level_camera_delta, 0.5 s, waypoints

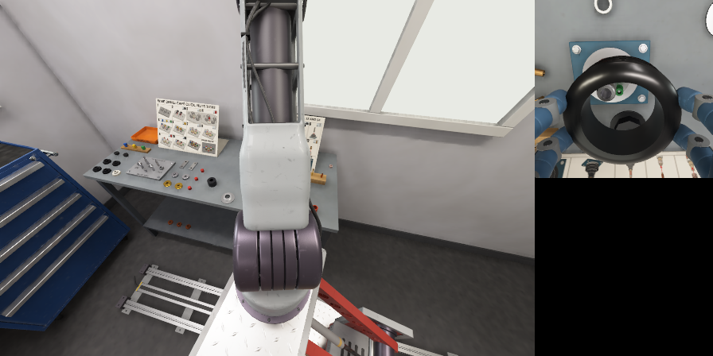R -6 559 595, -1 100 1, -97 -1 24, 90, tips 19 -54 147, 18 52 147, -18 51 147, -18 -54 147. Base. Camera 1518, 0 72 69, 100 0 0

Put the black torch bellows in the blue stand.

R520515493500500499485t500517500i500474499m500475498r500526499 B500500500
